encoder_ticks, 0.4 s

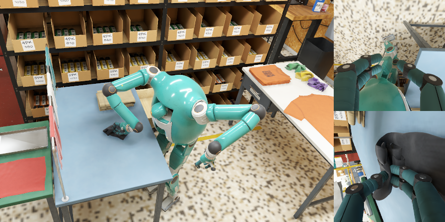R joints 101 28 -121 118 77 -102 9, 338 -244 843, 24 -80 -56, -17 53 -83, 0, tips 0 -9 145, 12 8 147, -12 7 146. L joints 74 138 -88 138 -63 65 -17, 162 415 961, -11 -23 -97, 91 -41 0, 27, tips 0 23 146, 12 -21 147, -12 -21 147. Torso joints 474. Base. Camera 1125 980 2279, -55 -52 -65, -74 66 10
3200,2363,666,3389,2920,886,2147,0,0,-9,145,12,8,147,-12,7,146,2886,3620,1046,3622,1335,2783,1850,27,0,23,146,12,-21,147,-12,-21,147,474,0,0,2048

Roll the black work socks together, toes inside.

3201,2358,670,3388,2926,882,2148,17,0,-20,145,12,19,147,-12,19,147,2886,3620,1046,3622,1335,2783,1850,27,0,23,146,12,-21,146,-12,-21,147,474,0,0,2048
